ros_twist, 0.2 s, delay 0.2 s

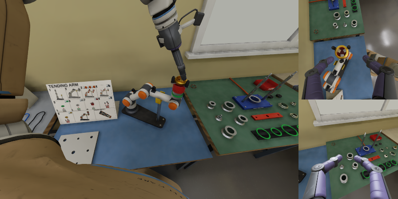R 528 -343 449, 84 15 -51, 17 -98 -1, 29, tips 0 -23 146, 0 23 147. L 437 62 476, 22 -39 -89, -90 -43 -3, 75, tips 0 46 146, 0 -45 146. Base. Head 24 47. Camera 92 31 665, 62 28 -73, 41 -91 0

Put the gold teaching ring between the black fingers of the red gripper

right_twist: {linear: {x: 0.000, y: 0.000, z: 0.000}, angular: {x: 0.00, y: 0.00, z: 0.00}}
right_gripper: {position: 0.029}
right_thumb: {thumb_x: 0.000, thumb_y: 0.000, thumb_z: 0.000}
right_index: {index_x: 0.000, index_y: 0.000, index_z: 0.000}
left_twist: {linear: {x: -0.155, y: 0.130, z: 0.045}, angular: {x: 0.02, y: 0.14, z: 0.04}}
left_gripper: {position: 0.076}
left_thumb: {thumb_x: 0.000, thumb_y: 0.000, thumb_z: 0.000}
left_index: {index_x: 0.000, index_y: 0.000, index_z: 0.000}
cmd_vel: {linear: {x: 0.000, y: 0.000}, angular: {z: 0.00}}
head: {pan: 0.00, tilt: 0.00}
